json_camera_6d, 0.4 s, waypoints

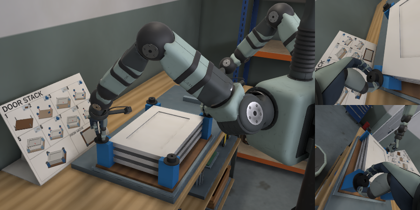R 219 24 1343, -3 91 41, -78 24 -58, 32, tips 12 18 104, 20 63 105, 5 62 105, -8 35 47. L -198 105 1127, -1 91 40, 40 37 -84, 32, tips 14 -15 105, 20 -59 105, 5 -60 105, -8 -36 47. Base. Camera 716, 3 -91 -41
{"right": {"position": [0.219, 0.024, 1.343], "rotation": [0.627, 0.342, -0.700, -0.778, 0.235, -0.582], "gripper": 0.032, "thumb": [0.012, 0.018, 0.104], "index": [0.020, 0.063, 0.105], "middle": [0.005, 0.062, 0.105], "ring": [-0.008, 0.035, 0.047]}, "left": {"position": [-0.198, 0.105, 1.127], "rotation": [0.916, -0.152, 0.371, 0.401, 0.375, -0.836], "gripper": 0.032, "thumb": [0.014, -0.015, 0.105], "index": [0.020, -0.059, 0.105], "middle": [0.005, -0.060, 0.105], "ring": [-0.008, -0.036, 0.047]}, "base": [0.000, 0.000, 0.000]}

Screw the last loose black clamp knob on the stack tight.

{"right": {"position": [0.219, 0.024, 1.342], "rotation": [0.999, 0.045, -0.027, -0.044, 0.411, -0.911], "gripper": 0.035, "thumb": [0.012, 0.016, 0.104], "index": [0.020, 0.064, 0.105], "middle": [0.005, 0.063, 0.105], "ring": [-0.008, 0.034, 0.052]}, "left": {"position": [-0.200, 0.104, 1.127], "rotation": [0.338, -0.374, 0.864, 0.941, 0.158, -0.300], "gripper": 0.036, "thumb": [0.013, -0.015, 0.105], "index": [0.020, -0.063, 0.105], "middle": [0.005, -0.062, 0.105], "ring": [-0.008, -0.034, 0.052]}, "base": [0.000, 0.001, 0.000]}
